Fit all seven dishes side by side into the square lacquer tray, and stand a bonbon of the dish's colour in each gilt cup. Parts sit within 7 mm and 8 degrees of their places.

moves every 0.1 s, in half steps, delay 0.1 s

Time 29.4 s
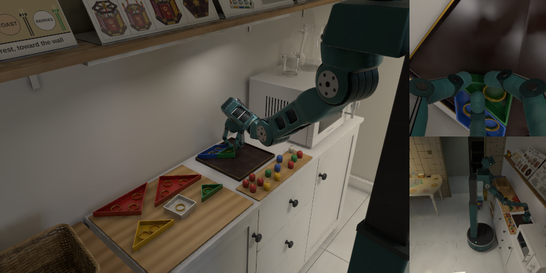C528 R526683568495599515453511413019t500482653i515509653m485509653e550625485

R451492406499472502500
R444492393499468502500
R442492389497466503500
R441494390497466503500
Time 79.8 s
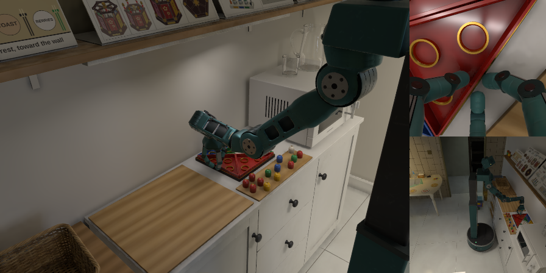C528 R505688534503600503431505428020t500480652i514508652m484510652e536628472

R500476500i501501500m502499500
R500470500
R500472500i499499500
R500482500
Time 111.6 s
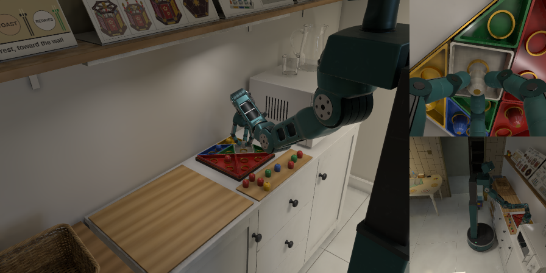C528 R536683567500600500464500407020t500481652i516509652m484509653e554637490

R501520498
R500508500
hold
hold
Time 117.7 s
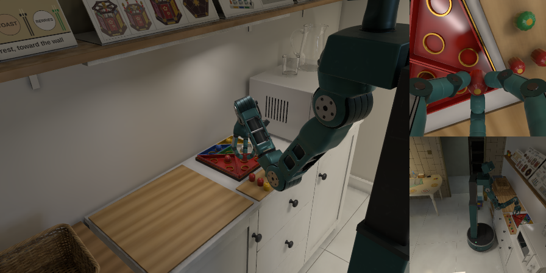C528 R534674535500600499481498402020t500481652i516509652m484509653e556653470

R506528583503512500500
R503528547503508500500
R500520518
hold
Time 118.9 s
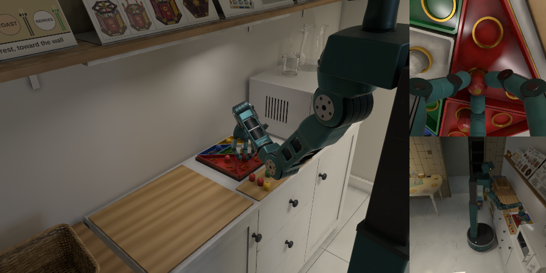C528 R535686547500600500474500403020t500481652i516509652m484509653e557651474

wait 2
Rt500507497i492495496m508495496
Rt500502499i497498499m503498499
Rt500499500i501500500m499500500
Rt500499500i501501500m499501500
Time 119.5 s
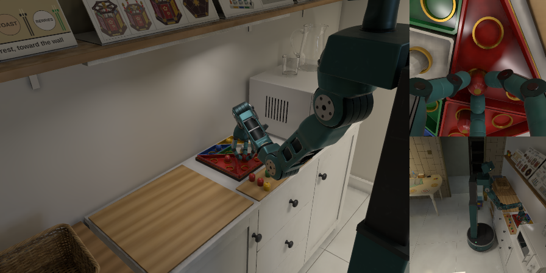C528 R535687547500600500474500403022t500481652i516509653m484509653e557651474

Rt500498500i501501500m499501500
Rt500498500i502501500m498501500
Rt500495500i504502500m495503500
Rt500496500
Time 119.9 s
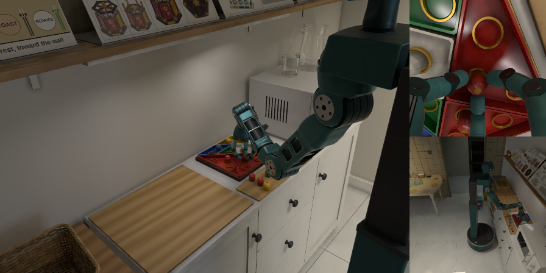C528 R535687547500600500474500403028t500477653i519511653m481511653e557651474

hold
hold
Rm499501500
R500492500
R500482500t500498501
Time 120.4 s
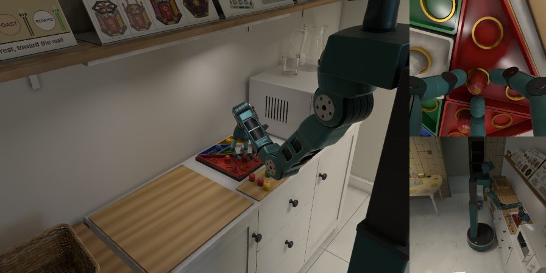C528 R535686547500600500474500403034t500475652i521512653m478513653e557651474

R499470502t500499500
R505462497500502500500
R536466476500514500500
R571474456500526500500
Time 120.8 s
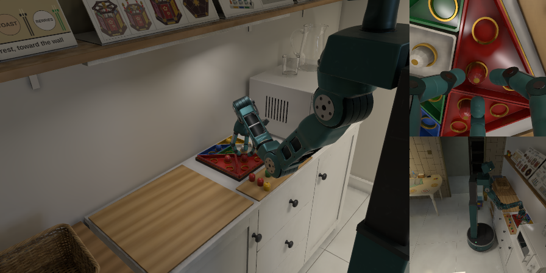C528 R538679545500600500470500404035t500474652i521512653m478513653e557651474

R587484443500532500500t500501500
R590490443500534500500
R586500444498534499500
R579508449498532499500
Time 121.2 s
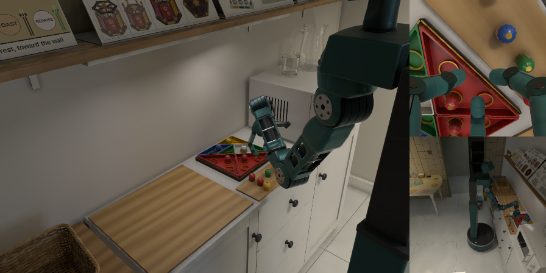C528 R557676533499600501448501415034t500475652i521512653m478513653e565657466

R561510462498524499500
R539506475498514499500
R519504487498508499500
hold
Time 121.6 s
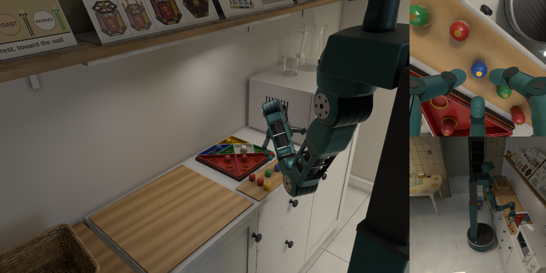C528 R566678527500600501438500422034t500475652i521512653m478513653e569659462

R500500500
hold
R500502500
R500520500
R500538500
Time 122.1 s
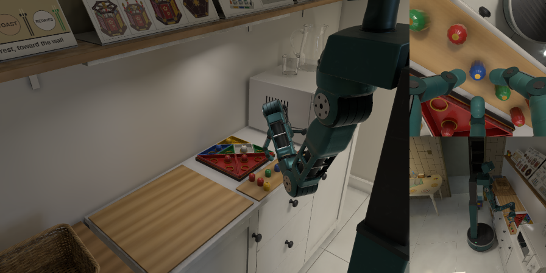C528 R566679527500600501437500422034t500475652i521512653m478513653e569660461

R500540500
R500530500
R500516500
hold
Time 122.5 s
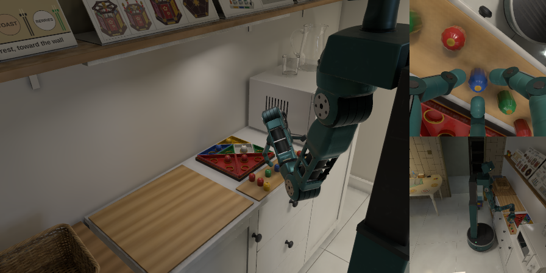C528 R566686527500600500437500422034t500475652i521512653m478513653e570661458

hold
hold
Rt500505500i495497500m505497500
hold
Rt500505500i495497500m505497500
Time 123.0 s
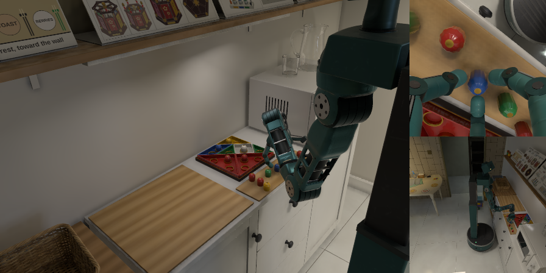C528 R566686527500600500437500422026t500479652i518511653m481511653e570661458

Rt500505500i495497500m505497500
Rt500505500i499499499m503498499
Rt500502499i496498498m504498498
Rt500505497i492495495m508495495
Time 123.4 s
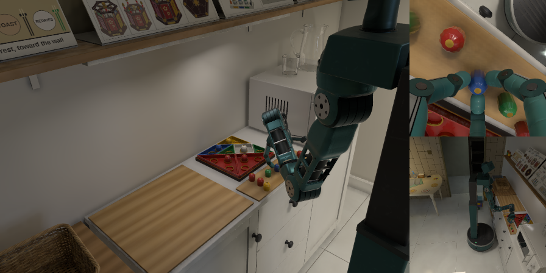C528 R566686527500600501437500422022t500481653i517510653m483510653e570661458

Rt500508495i487493493m512493493
R500496500i488493494
R500488500m511494495
R477472512498490499500
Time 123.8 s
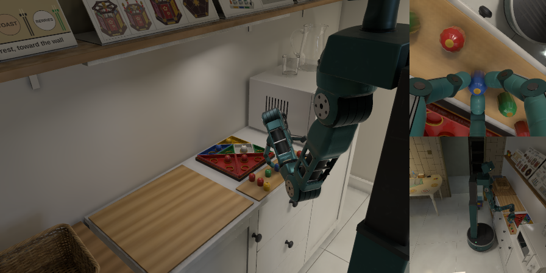C528 R566685527500600500437500422020t500482652i516509652m484509652e570661458

R440456533498474499500
R412448549500464500500
R401450552499460502500
R398456555499458502500
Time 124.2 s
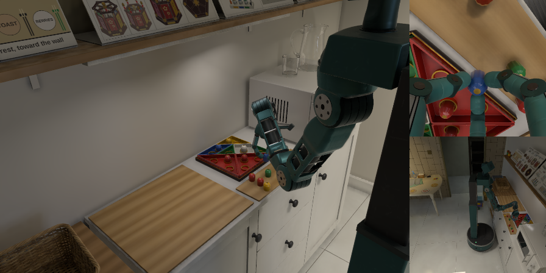C528 R550675536501600499458500409020t500482652i515509652m484509652e562654470

R397464557502456501500
R395480556502456501500
R393494556502456501500
R394510557500456503500
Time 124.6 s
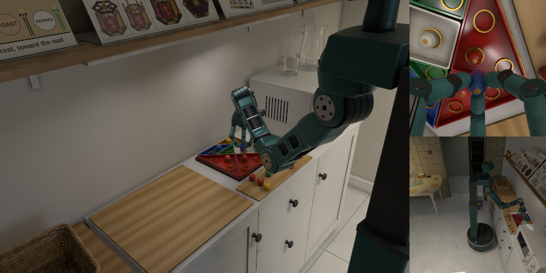C528 R527670549501600499489499401020t500482652i515509652m484509652e551644480

R397522557500458503500
R404530552502462501500
R417530545503466503500
R438526534503474503500
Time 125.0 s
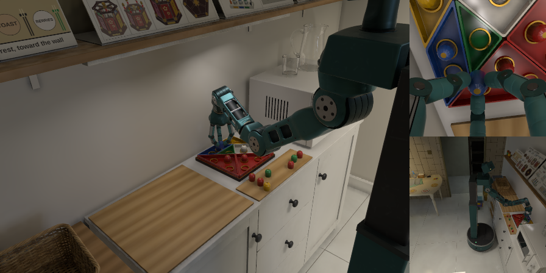C528 R506676560501600499519499402020t500482652i515509652m484509652e542632488

R461518522503484503500
R480510512502492504500
R496506505500496503500
R502502501
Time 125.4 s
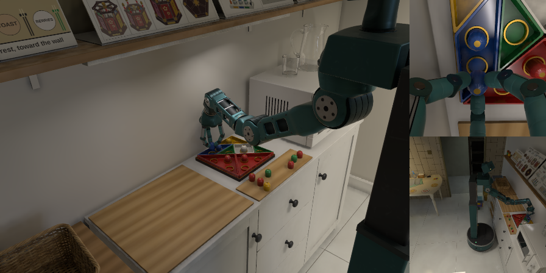C528 R501678563500600499527499404020t500482652i515509652m484509652e540627491

hold
hold
R502520501
R502538501503502500500
R502538501
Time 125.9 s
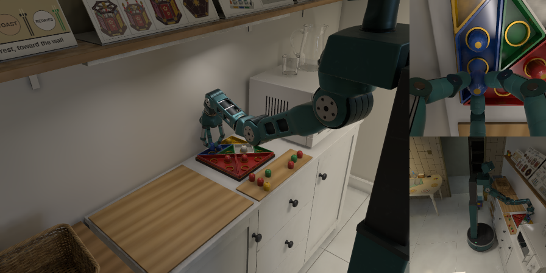C528 R501681563500600500527500404020t500482652i515509652m484509652e540628490

R500526500
R500514500
Ri490493495
hold
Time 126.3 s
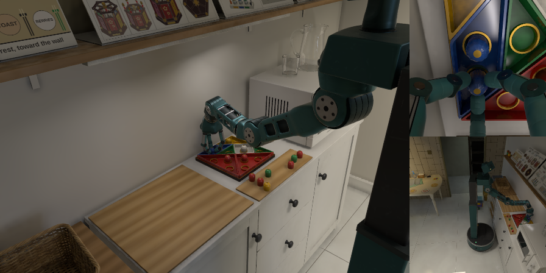C528 R501686563500600500526500403020t500482652i515509652m484509652e540629490

hold
Rt500504499i495497498m506496498
Rt500499500i499500500m501500500
Ri501500500m499500500
Rt500499500i501501500m499501500
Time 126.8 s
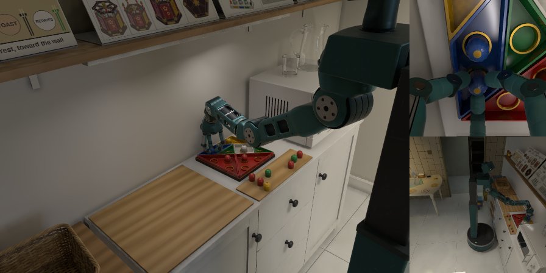C528 R501686563500600501526501403023t500480652i516509653m483510653e540629490

Rt500498499i502501499m498501499
Rt500497499i502501499m498501499
Rt500497500i504502500m496502500
Rt500497500
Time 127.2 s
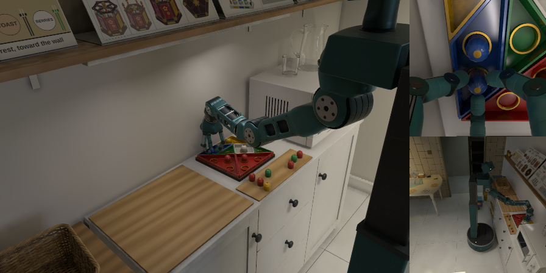C528 R501686563500600501526501403026t500478651i518510652m481511652e540629490

Rt500498501
Rm498501500
R500496500i501501500m498501500
R500488500m498501500
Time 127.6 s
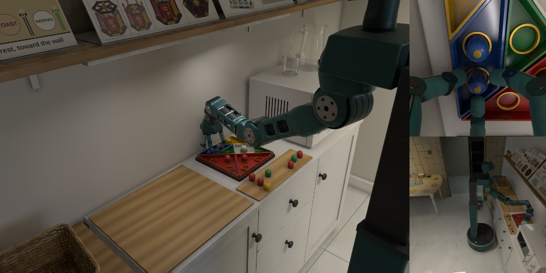C528 R501686563500600501526501403033t500476652i521512652m479512652e540629490

R500478500
R500470500
R522470492500508500500
R562478476498522499500
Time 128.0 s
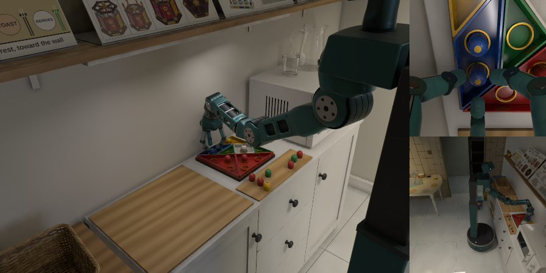C528 R503680563500600501524501403034t500475652i522512652m478513652e541630489

R596488461498536499500
R614490455500542500500
R621492453500546500500
R624494453498546499500
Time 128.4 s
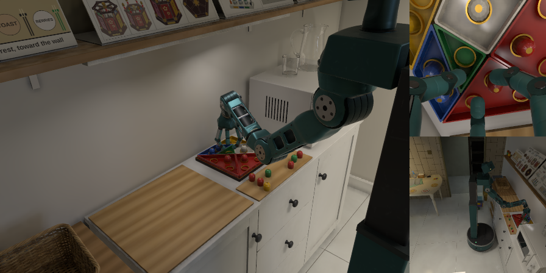C528 R522677555499600501499501400034t500475652i522513652m478513652e549641483

R625496451496546499500
R625498451496548499500
R622502451498548499500
R622504451498546499500
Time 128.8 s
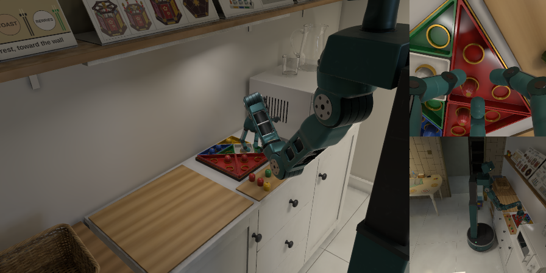C528 R552676543499600501461501408034t500475652i522513652m478513652e563653473

R621506453497546497500
R617508455497544497500
R599508460498538499500
R570506473498526499500
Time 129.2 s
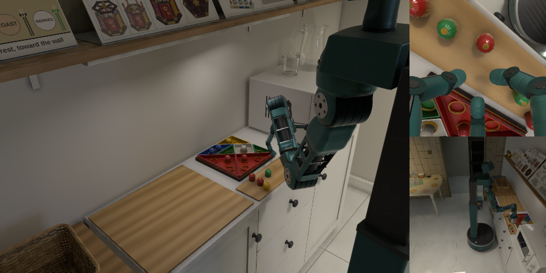C528 R576678533499600501434500424034t500475652i522513652m478513652e572658466

R539504485498514499500
R515502494500506497500
hold
hold
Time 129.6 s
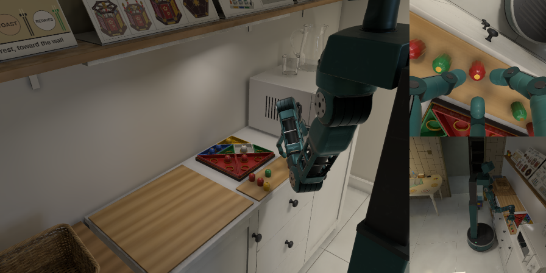C528 R581678531500600501429500429034t500475652i522513652m478513652e574658465

R500520500
R500540500
R500542500
R499530502
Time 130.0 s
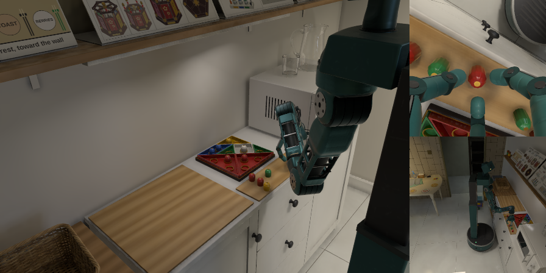C528 R581685532500600500430500429034t500475652i522513652m478513652e574660462

R500516500
hold
hold
hold
Rt500505500i496498500m504498500
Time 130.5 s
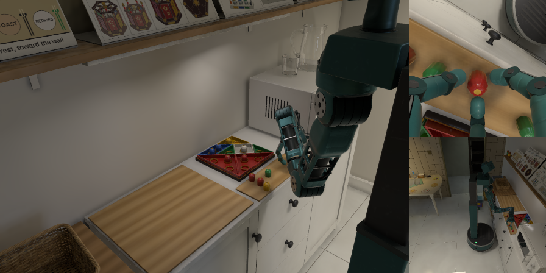C528 R581687532500600500430500429034t500475652i522513652m478513652e574660461

hold
Rt500505500i496498500m504498500
Rt500505500i496498500m504498500
Rt500505500i496498500m504498500
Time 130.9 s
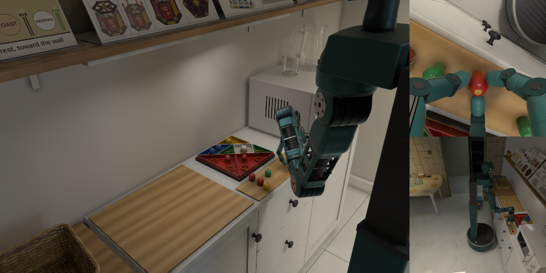C528 R581687532500600500430500429024t500481653i518510652m482511652e574660461

Rt500500499i498499500m500500501
Rt500503498i496498498m504498498
Rt500507497i492495496m509495496
Rt500509496i489494494m512493494
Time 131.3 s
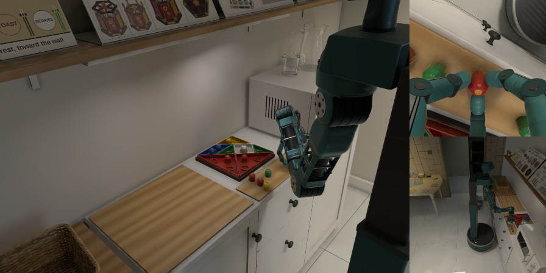C528 R581687532500600500430500429021t500482652i516509652m483510653e574660461

Rm511494494
R500496500
R500488500
R500476500
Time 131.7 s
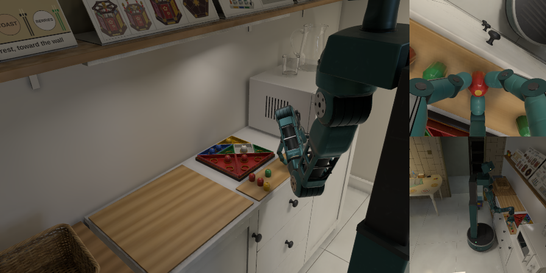C528 R581685532500600500430500429020t500483652i516509652m483510652e574660461

R500468500
R484454510497502500500
R454432527497508500500
R425434542500514500500
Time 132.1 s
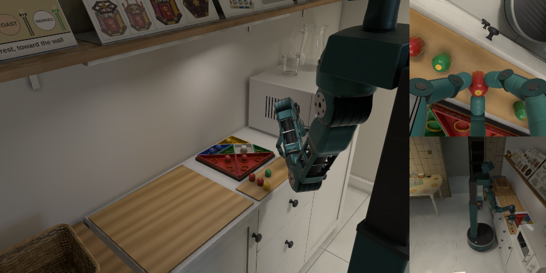C528 R576675534500600500428500431020t500483652i516509652m483510652e572656469

R404460552500520500500
R397496554500520500500
R402526551500518500500
R428542539500514500500
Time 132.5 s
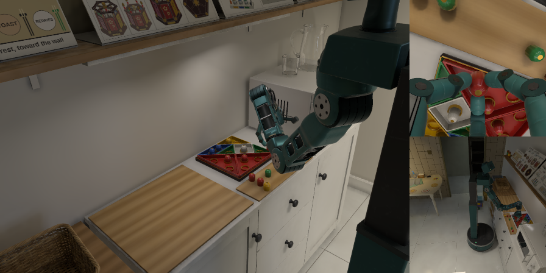C528 R555673545500600499419500442020t500483652i516509652m483510652e560647481

R461542522502508501500
R485532508502504501500
hold
hold
